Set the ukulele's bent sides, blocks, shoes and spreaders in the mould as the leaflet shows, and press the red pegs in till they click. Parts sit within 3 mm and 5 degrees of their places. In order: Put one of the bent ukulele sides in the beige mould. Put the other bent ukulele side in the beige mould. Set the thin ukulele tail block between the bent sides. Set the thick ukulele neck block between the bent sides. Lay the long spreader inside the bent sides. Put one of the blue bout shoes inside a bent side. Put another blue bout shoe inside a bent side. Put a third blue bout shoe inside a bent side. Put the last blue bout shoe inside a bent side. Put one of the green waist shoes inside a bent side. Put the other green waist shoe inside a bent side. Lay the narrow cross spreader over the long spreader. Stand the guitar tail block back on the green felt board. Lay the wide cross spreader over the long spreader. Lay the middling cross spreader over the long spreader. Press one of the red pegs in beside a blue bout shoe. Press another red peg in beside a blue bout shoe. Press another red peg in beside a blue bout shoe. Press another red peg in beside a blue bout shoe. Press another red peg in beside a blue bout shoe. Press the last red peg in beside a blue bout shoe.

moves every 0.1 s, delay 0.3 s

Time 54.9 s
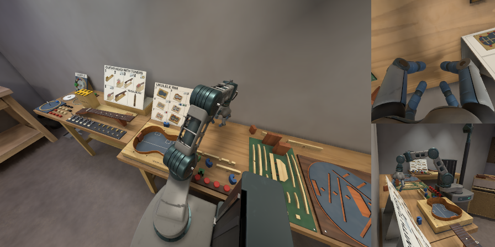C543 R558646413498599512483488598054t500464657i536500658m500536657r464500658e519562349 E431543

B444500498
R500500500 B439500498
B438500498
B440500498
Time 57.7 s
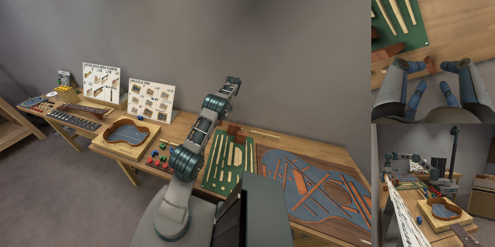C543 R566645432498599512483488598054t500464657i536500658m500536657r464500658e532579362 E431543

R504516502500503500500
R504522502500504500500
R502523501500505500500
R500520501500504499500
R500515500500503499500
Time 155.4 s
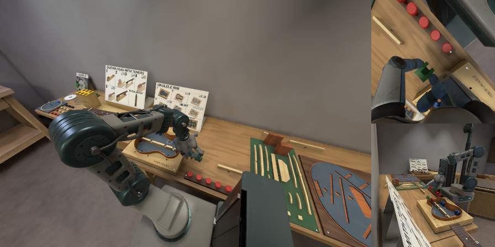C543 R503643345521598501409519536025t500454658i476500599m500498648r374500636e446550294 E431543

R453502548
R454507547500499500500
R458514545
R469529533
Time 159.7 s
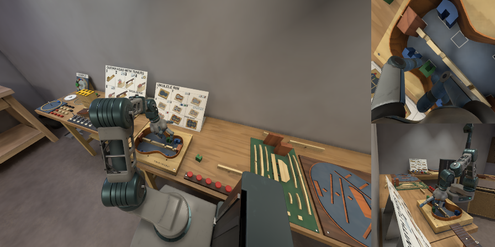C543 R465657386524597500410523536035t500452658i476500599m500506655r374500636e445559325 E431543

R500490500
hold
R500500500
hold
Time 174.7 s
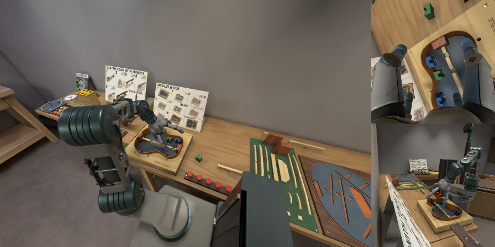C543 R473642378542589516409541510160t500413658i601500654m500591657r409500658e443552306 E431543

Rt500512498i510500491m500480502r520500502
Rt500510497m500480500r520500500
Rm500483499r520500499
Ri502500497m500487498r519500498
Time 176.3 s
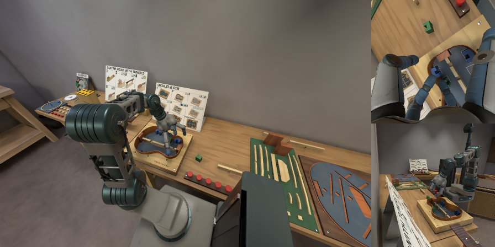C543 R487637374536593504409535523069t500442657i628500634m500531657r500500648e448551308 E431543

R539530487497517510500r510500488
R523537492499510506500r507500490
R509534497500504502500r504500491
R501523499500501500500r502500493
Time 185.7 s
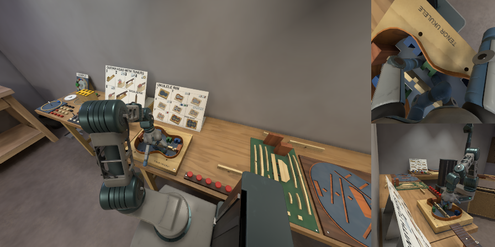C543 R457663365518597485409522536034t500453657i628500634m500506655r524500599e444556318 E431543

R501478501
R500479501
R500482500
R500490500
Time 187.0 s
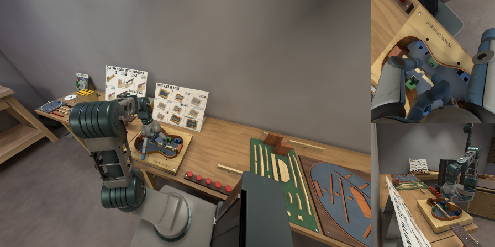C543 R457648366518597485409522536035t500456658i619500642m500510656r520500613e444553312 E431543

Rt500505500i487500500
Rt500503500i487500500
R500500500i487500500
Ri487500500
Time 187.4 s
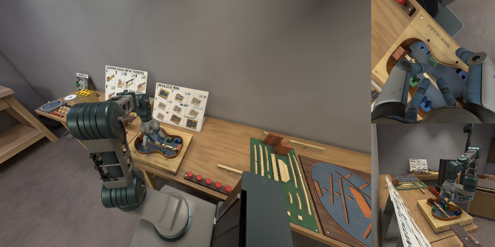C543 R457643366518597485409522536035t500472658i578500657m500525658r476500657e444552310 E431543

Ri487500500
Ri488500500
Ri488500500
Ri488500500
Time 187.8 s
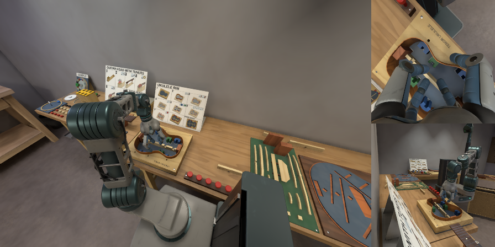C543 R457643366518597485409522536032t500474658i562500657m500526658r475500657e444552310 E431543

Ri488500500
Ri488500500
Ri488500500
Ri488500500
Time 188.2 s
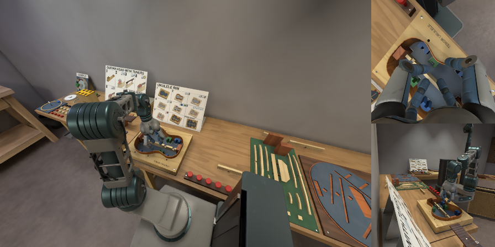C543 R457643366518597485409522536032t500475658i548500657m500526658r475500657e444552310 E431543

Ri489500500 B495500500
Rt500503499i498500499m500495498r505500498 B485500500
Rt500500499i496500500m500500499r499500500 B474500499
Rt500499500i497500500m500501500r499500500 B465500499
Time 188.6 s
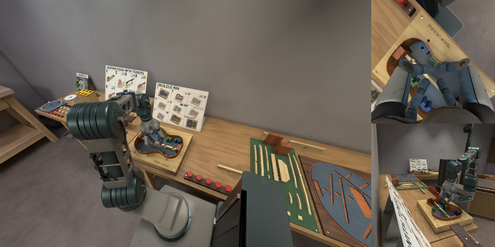C543 R457643366518597485409522536032t500475658i533500657m500526658r475500657e444552310 E431543

B457500499
B449500498
B442500498
B437500497
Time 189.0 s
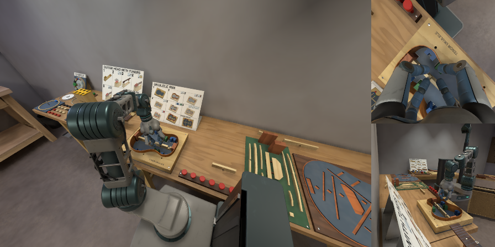C543 R457643366518597485409522536030t500475657i527500657m500524657r476500657e445552310 E431543

B434500497
B433500497
B433500497
B435500497
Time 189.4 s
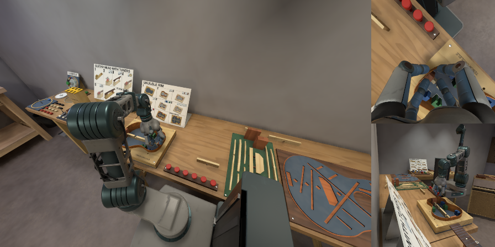C543 R457643366518597485409522536032t500474657i526500657m500525657r475500657e444552310 E431543

B439500497
B445500498
B451500498
B459500499
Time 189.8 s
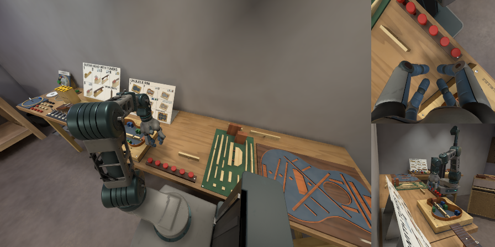C543 R457643366518597485409522536032t500474657i526500657m500525657r475500657e444552310 E431543

B469500499
B479500499
B489500500
hold
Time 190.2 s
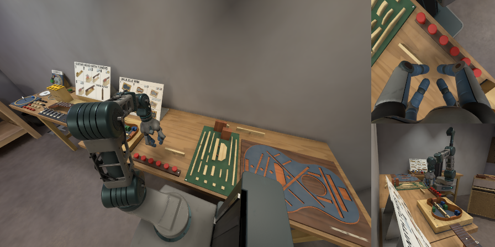C543 R457643366518597485409522536032t500474657i526500657m500525657r475500657e444552310 E431543

hold
hold
hold
R505493503500502500500
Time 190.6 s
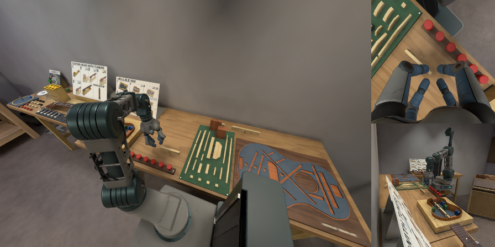C543 R457643366518597485409522536032t500474657i526500657m500525657r475500657e444552310 E431543

R512487508500505500500
R528489517501513501500
R542496525502521502500
R551502531502527502500
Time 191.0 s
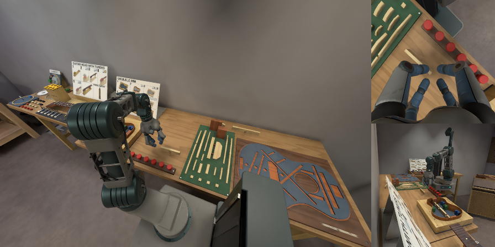C543 R458642366518597485410522536032t500474657i526500657m500525657r475500657e445552311 E431543

R553504533502531502500
R554504533503535501500
R555504532504538501500
R554505532504539501500
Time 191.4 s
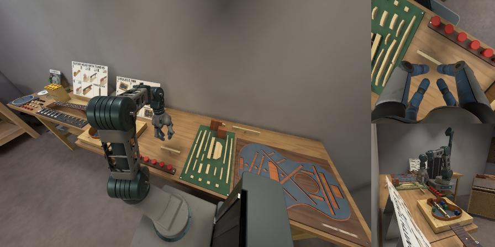C543 R473640376511598483422520560032t500474657i526500657m500525657r475500657e451554321 E431543

R553505531505540500500
R552505531505540499500
R551504530505540499500
R551504531505540498500
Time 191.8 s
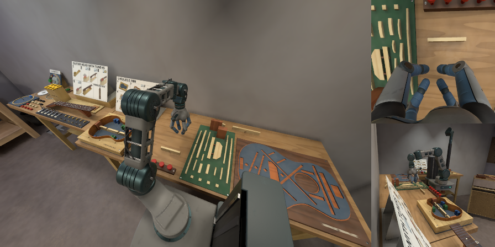C543 R495642389500599483464516592032t500474657i526500657m500525657r475500657e466559337 E431543

R551505531504540498500
R551505531504540498500
R552505532504540497500
R551504532504538497500
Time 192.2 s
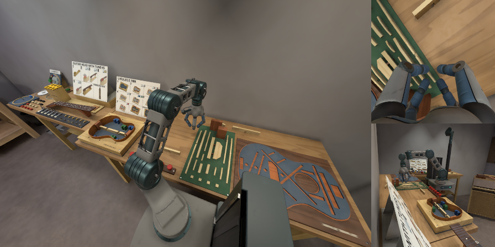C543 R517644402495599490521511597032t500474657i526500657m500525657r475500657e482566348 E431543

R548504531503535497500
R546505529502531497500
R542505527502527497500
R539505525502523497500
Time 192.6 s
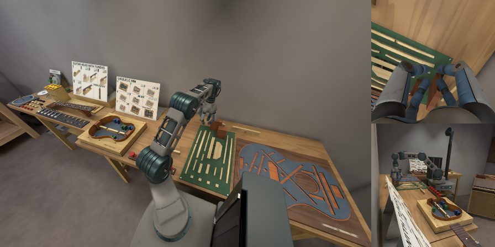C543 R538646415495600497571506570032t500474657i526500657m500525657r475500657e500575358 E431543

R536505523501519498500
R528508519501514499500
R520510514501509499500
R508506508501504499500
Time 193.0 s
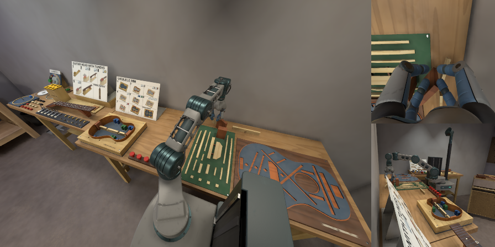C543 R557648426498600499593502537032t500474657i526500657m500525657r475500657e517585367 E431543

R501502504501501499500
hold
hold
hold
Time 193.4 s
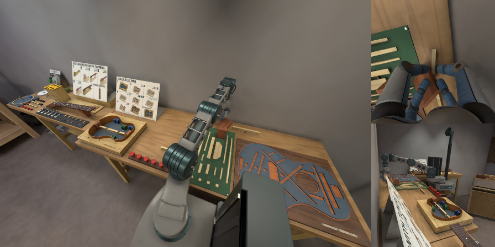C543 R566651432499600499598501522032t500474657i526500657m500525657r475500657e528594372 E431543

hold
R499509500
R499518500e495495500
R499525500500501500500e497492498
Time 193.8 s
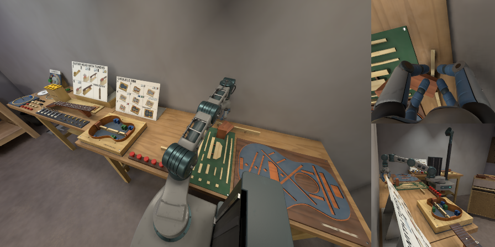C543 R566651432500600500598500522032t500474657i526500657m500525657r475500657e528594372 E431543

R501525499
R501522499
R499517501
R499509500
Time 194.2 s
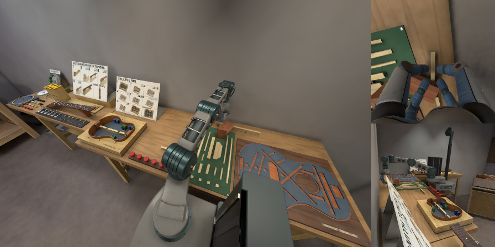C543 R566657432500600500598500522032t500474657i526500657m500525657r475500657e527593372 E431543

hold
R500500500
Rr499500501
R501500500500501500500
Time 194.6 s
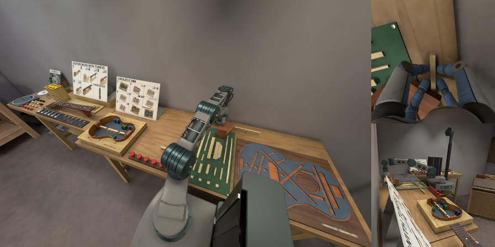C543 R566665432500600500598500521032t500474657i526500657m500525657r475500657e526594372 E431543

R500499500
hold
Rt500505500i496500500m500496500r506500499
R499500500
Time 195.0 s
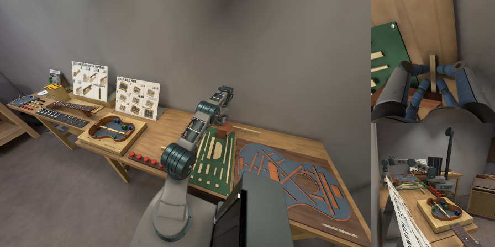C543 R566665432500600500598500521032t500474657i526500657m500525657r474500658e526594372 E431543

Ri495500500m500496500r505500500
Rt500505497i491500496m500491496r509500496
Rt500511494i483500491m500482491r517500491
Rt500513494i481500490m500480490r519500490
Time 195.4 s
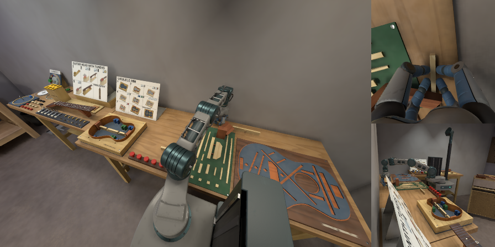C543 R566665432500600500598500520025t500479657i523500657m500522657r479500657e526594372 E431543

Ri482500491m500481490r519500490
Rt500512494i480500489m500479488r521500488
Ri481500490m500480489r520500489
Rt500510495i483500491m500482490r518500490
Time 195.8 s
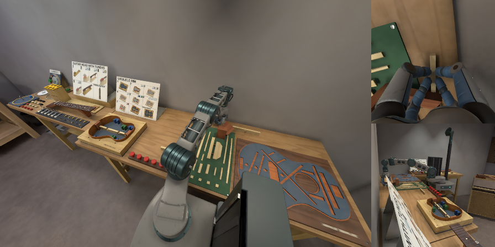C543 R566665432500600500598500520018t500482655i518500655m500519656r483500656e526594372 E431543

Rm500483491r517500491
Rt500509496i484500492
Rm500484492r516500492
Ri485500493
R501499499
Rt500508496i486500493m500485492r515500492
Ri487500493m500486493r514500493
Rr513500493
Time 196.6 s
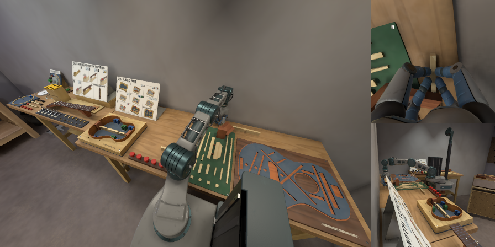C543 R566665432500600500598500520018t500482656i518500656m500519656r483500656e526594372 E431543

Rt500507497i488500494m500487494
R500498500
R501488499
R504477497
R512471492t500506497i489500494m500488494r512500494
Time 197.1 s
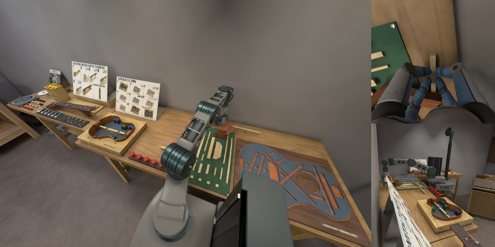C543 R566665432500600500598500520018t500482656i518500656m500519656r483500656e526594372 E431543

R520471487i489500495
R524471485500499500500
R522472485500497500500e518491488
R507474491501496500500e507486490
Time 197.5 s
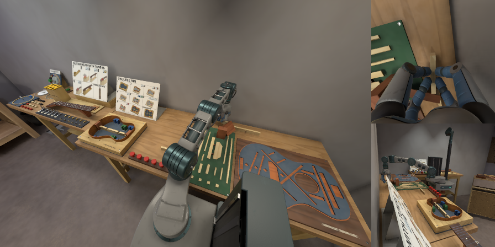C543 R569655430500600500598500520018t500482656i518500656m500519656r483500656e528592371 E431543

R489477499501495499500e493482494
R471485508501493499500e480482500
R464493512500492500500
R463498513500492500500
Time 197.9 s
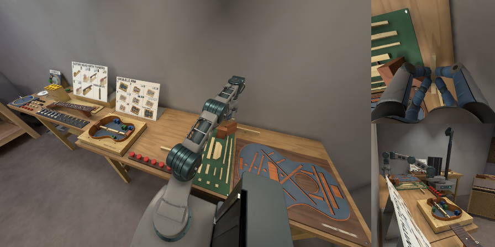C543 R575644425500600501597499524018t500482656i518500656m500519656r483500656e533588367 E431543

R462499514501492499500
R461500514501492499500
R462500514501492499500
R463500514502491500500
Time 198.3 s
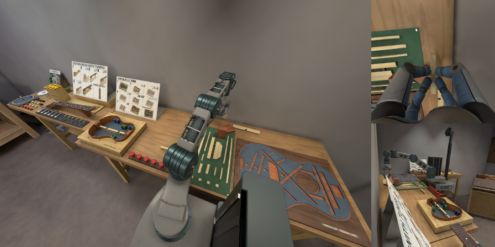C543 R561641430501600502594498535018t500482656i518500656m500519656r483500656e524581367 E431543

R462499514502491500500
R462499514502491500500
R462500515501490500500
R462500514501490500500
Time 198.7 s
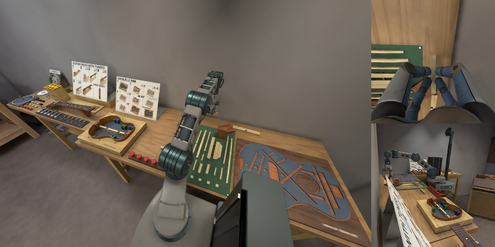C543 R545641436501600505588497546018t500482656i518500656m500519656r483500656e514578368 E431543

R461500513502489500500
R460500511502489500500
R460500509502489500500
R461499508502490500500
